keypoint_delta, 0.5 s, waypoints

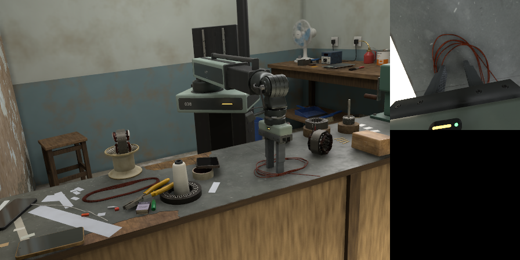R 217 441 1041, -3 100 -2, -42 1 91, 40. Camera 454, -2 28 96, 100 9 0

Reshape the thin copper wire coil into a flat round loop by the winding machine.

R517498507467497491471496483
